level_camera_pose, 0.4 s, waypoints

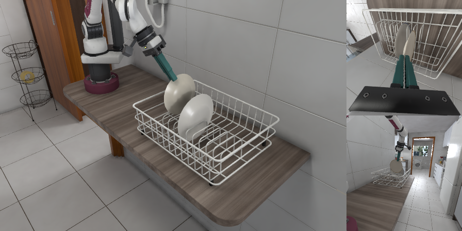R -9 391 833, 52 85 -11, -51 41 76, 3. Camera 1523, -1 54 84, 100 1 0
R498598458552585489449541576003

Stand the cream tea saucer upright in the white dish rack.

R498611458551585490448540576000
